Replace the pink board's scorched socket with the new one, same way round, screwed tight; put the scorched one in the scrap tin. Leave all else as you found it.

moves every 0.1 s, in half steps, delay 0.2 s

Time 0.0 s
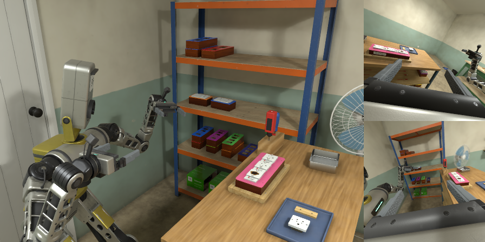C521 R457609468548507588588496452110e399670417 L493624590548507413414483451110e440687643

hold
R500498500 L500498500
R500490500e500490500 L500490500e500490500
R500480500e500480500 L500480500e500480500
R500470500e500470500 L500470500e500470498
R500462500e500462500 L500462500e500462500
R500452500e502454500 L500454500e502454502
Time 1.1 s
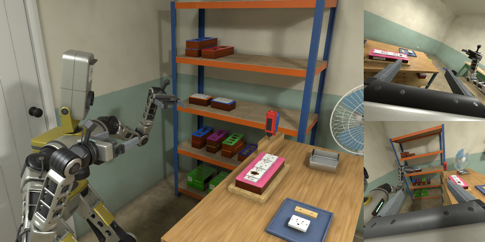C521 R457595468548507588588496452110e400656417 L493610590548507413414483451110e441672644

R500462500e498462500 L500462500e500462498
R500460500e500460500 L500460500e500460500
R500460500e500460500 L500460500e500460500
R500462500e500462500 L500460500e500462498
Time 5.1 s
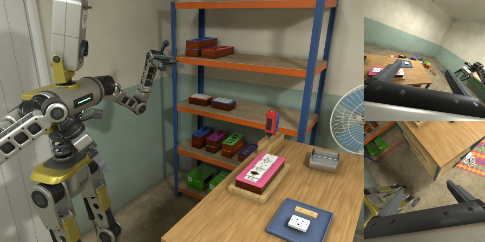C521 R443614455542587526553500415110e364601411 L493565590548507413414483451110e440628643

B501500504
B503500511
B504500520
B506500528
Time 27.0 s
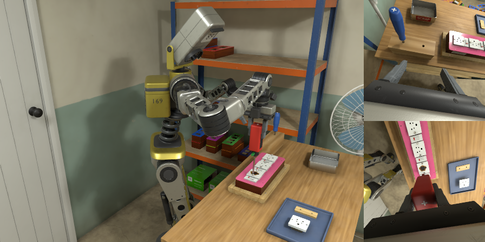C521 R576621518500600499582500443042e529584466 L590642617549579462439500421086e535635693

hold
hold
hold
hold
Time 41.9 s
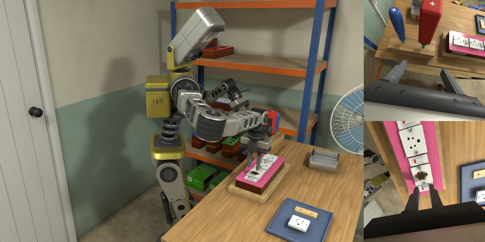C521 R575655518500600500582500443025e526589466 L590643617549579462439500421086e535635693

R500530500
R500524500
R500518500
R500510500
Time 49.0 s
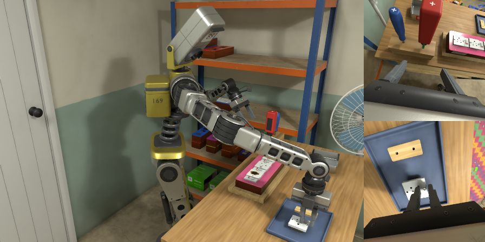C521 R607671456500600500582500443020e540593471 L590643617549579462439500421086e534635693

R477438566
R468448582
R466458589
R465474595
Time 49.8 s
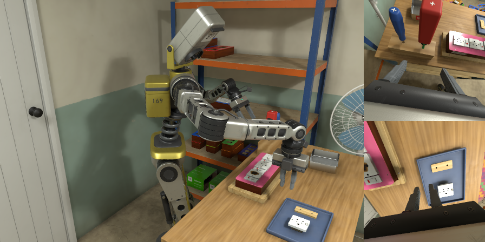C521 R596655488500600499582499443023e528588466 L590643617549579462439500421086e534635693

R464502600e516496505 Le501500502
R464502600
R466500596
R468500585
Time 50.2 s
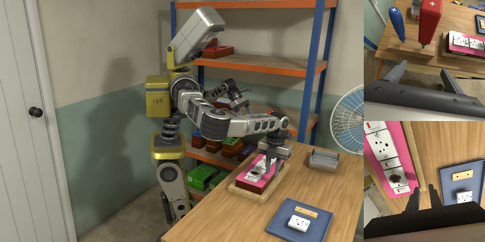C521 R588655510501600499582499443023e531588467 L590643617549579462439500421086e535635693

R473500572
R482500553
R488500534
R493500517
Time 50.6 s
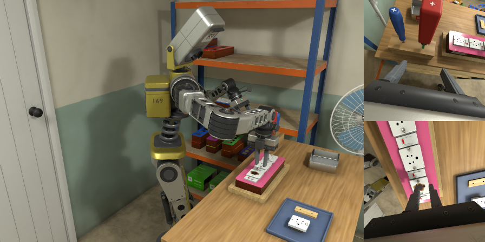C521 R583655525500600500582500443023e538589470 L590643617549579462439500421086e535635693

hold
hold
hold
hold
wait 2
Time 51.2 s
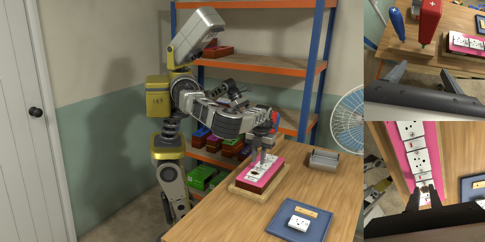C521 R582655527500600500582500443023e539589470 L590643617549579462439500421086e535635693

R500516500500500500497
R502530499500500500495
R502534499
R500532500
R500526500
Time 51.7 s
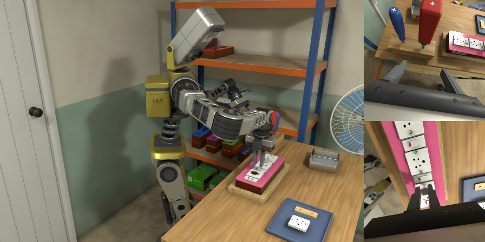C521 R582659527500600500582500443018e540590470 L590643617549579462439500421086e535635693

R500518500
R500510500
hold
R500500500
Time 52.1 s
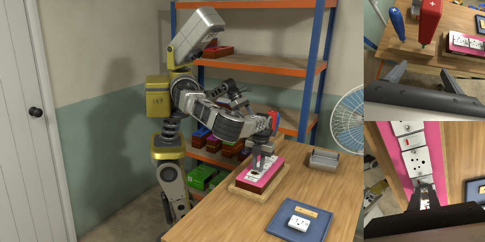C521 R582664527500600500582500443018e540591471 L590643617549579462439500421086e535635693

R500498500500500500496
hold
R500500500500500500496
hold
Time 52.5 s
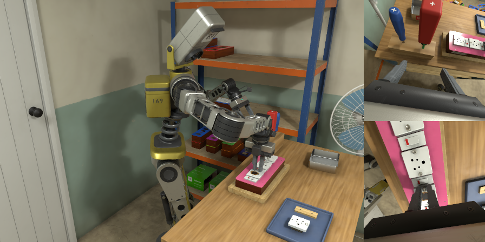C521 R582664527500600500582500443014e540591471 L590643617549579462439500421086e535635693

R500500500500500500497
hold
R500500500500500500497
hold
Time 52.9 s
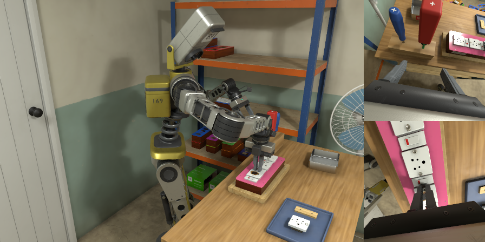C521 R582664527500600500582500443008e540591471 L590643617549579462439500421086e535635693

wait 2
R500496500
R500492500
R500488500e499492498
R500482500e499488498
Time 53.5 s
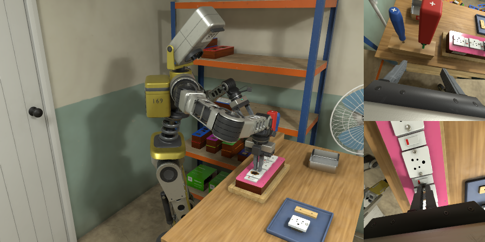C521 R582663527500600500582500443008e540591471 L590643617549579462439500421086e535635693

R500472500
R501464492
R509470459
R519484424
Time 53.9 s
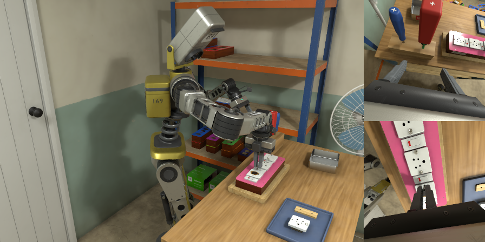C521 R582657527500600500582500443008e539589470 L590643617549579462439500421086e535635693

R522496405
R523500399
R525502398
R525504398
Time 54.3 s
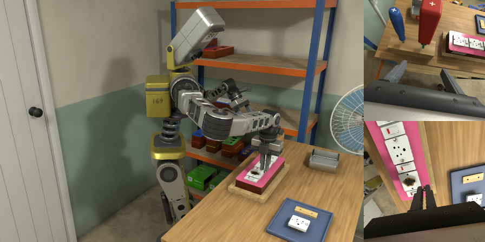C521 R586655508500600500582500443008e529588466 L590643617549579462439500421086e535635693

R525504398
R523502399
R523502399
R523506399
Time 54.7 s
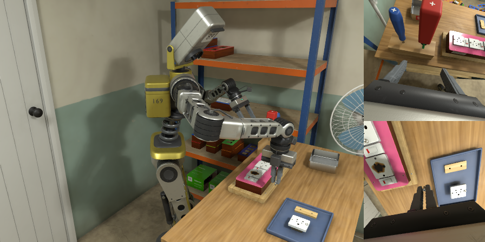C521 R591656487500600500582500443008e524588465 L590643617549579462439500421086e535635693

R524514401
R524524404
R520534419
R516538434
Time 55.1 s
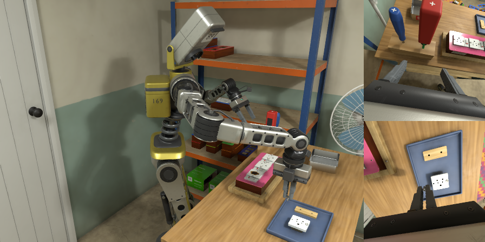C521 R596659465500600501582501443008e526589465 L590643617549579462439500421086e535635693

R512530452
R508520467
R504510482
R502504493e507494500
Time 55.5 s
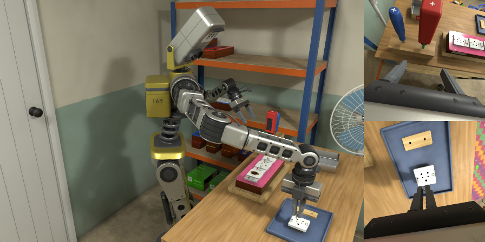C521 R599665454500600500582500443008e530590467 L590643617549579462439500421086e535635693

hold
hold
hold
hold
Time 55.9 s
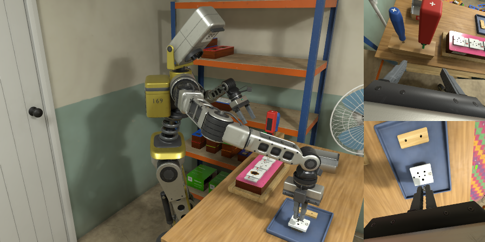C521 R599666453500600500582500443008e531590467 L590643617549579462439500421086e535635693

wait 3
R496506522
R493510542
R495510544
R496508532
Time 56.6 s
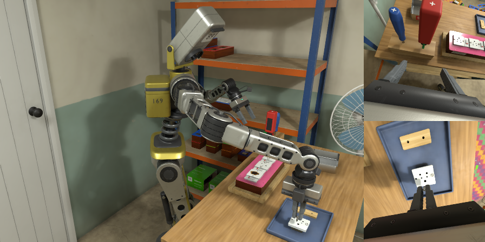C521 R598667458500600500582500443008e530590467 L590643617549579462439500421086e535635693

R499508518
R499510506
R500512500
R500512500
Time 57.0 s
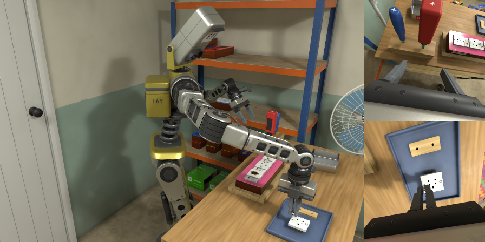C521 R598669462500600500582500443008e530590467 L590643617549579462439500421086e535635693

R500510500
R500508500
hold
R500502500
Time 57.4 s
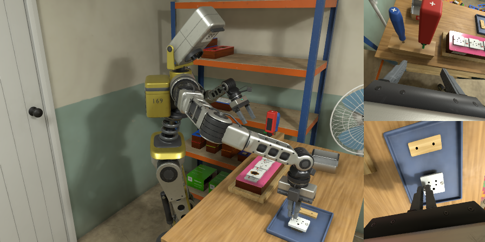C521 R598671462500600500582500443008e530590467 L590643617549579462439500421086e535635693

hold
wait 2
R500506500
R500512500500500500512
R500512500
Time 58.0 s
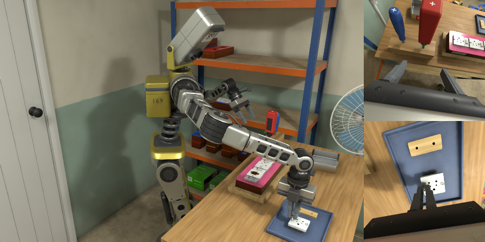C521 R598672462500600500582500443008e530590467 L590643617549579462439500421086e535635693

hold
R500500500
R501496502
R501476504502500499500
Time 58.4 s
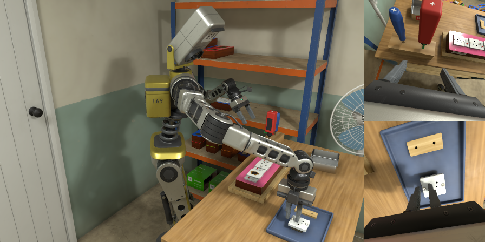C521 R598673462500600500582500443020e531591467 L590643617549579462439500421086e535635693

R497454512503500498511
R488442538508500494500
R479442567514500492516
R472448584519500489500
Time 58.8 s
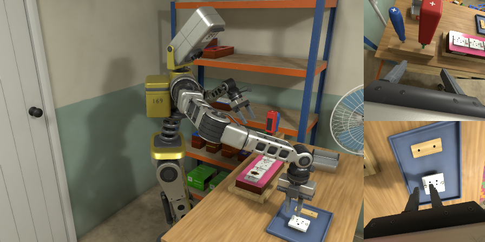C521 R597665466502600503582500443031e526589466 L590643617549579462439500421086e535635693

R473458592521502487508
R471472596521502488500
R470484601521500488507
R468492602521500488500
